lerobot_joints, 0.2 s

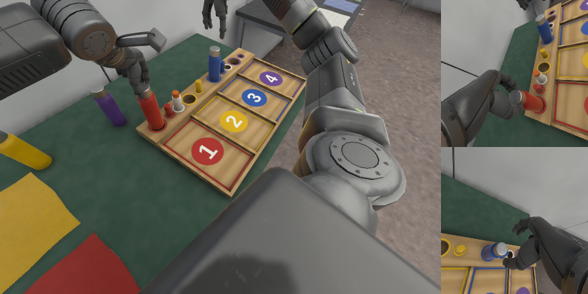R joints 86 65 -55 77 69 -80 14, 571 -498 1033, -1 -1 -100, 99 -14 0, 66, tips 15 6 124, 24 87 125, 6 87 125, -10 40 66, -21 39 59. L joints 104 0 -87 81 70 -69 48, 499 -168 996, 1 2 -100, -79 62 0, 32, tips 15 -23 124, 23 -69 125, 6 -69 125, -10 -43 55, -22 -42 51. Torso joints 241. Base. Head -43 54. Camera 89 -53 1314, 35 -39 -85, -68 -73 6
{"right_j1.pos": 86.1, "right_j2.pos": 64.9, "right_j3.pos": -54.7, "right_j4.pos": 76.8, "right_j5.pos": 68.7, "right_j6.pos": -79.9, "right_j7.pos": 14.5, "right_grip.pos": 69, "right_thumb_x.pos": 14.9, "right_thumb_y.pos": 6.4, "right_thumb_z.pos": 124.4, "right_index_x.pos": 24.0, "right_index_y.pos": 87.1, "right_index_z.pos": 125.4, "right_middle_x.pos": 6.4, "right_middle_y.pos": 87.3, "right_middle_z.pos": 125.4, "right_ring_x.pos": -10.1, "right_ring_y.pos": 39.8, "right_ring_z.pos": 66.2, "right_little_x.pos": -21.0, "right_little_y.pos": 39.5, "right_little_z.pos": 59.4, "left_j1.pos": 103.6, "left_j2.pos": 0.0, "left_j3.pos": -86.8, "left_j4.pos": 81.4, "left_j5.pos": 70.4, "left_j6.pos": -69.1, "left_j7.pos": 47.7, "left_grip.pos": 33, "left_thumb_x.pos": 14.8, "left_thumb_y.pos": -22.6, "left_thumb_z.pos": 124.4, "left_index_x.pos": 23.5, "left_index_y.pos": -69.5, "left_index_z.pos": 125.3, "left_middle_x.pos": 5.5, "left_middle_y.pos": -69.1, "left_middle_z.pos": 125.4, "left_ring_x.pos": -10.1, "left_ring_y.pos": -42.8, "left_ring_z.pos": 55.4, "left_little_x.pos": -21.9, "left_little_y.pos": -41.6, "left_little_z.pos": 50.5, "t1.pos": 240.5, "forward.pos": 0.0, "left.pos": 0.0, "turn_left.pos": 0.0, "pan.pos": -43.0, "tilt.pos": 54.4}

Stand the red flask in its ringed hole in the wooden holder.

{"right_j1.pos": 86.1, "right_j2.pos": 64.9, "right_j3.pos": -54.7, "right_j4.pos": 76.9, "right_j5.pos": 68.7, "right_j6.pos": -79.9, "right_j7.pos": 14.5, "right_grip.pos": 69, "right_thumb_x.pos": 15.0, "right_thumb_y.pos": 5.8, "right_thumb_z.pos": 124.3, "right_index_x.pos": 24.0, "right_index_y.pos": 87.8, "right_index_z.pos": 125.4, "right_middle_x.pos": 6.4, "right_middle_y.pos": 87.5, "right_middle_z.pos": 125.5, "right_ring_x.pos": -10.1, "right_ring_y.pos": 39.9, "right_ring_z.pos": 66.4, "right_little_x.pos": -21.1, "right_little_y.pos": 39.7, "right_little_z.pos": 58.5, "left_j1.pos": 103.1, "left_j2.pos": -0.1, "left_j3.pos": -87.1, "left_j4.pos": 81.6, "left_j5.pos": 69.9, "left_j6.pos": -68.8, "left_j7.pos": 47.9, "left_grip.pos": 18, "left_thumb_x.pos": 17.1, "left_thumb_y.pos": -48.8, "left_thumb_z.pos": 116.6, "left_index_x.pos": 21.8, "left_index_y.pos": -55.8, "left_index_z.pos": 121.6, "left_middle_x.pos": 5.4, "left_middle_y.pos": -56.6, "left_middle_z.pos": 121.1, "left_ring_x.pos": -10.5, "left_ring_y.pos": -42.3, "left_ring_z.pos": 55.6, "left_little_x.pos": -21.2, "left_little_y.pos": -41.1, "left_little_z.pos": 51.0, "t1.pos": 240.6, "forward.pos": 0.0, "left.pos": 0.0, "turn_left.pos": 0.0, "pan.pos": -43.0, "tilt.pos": 54.4}
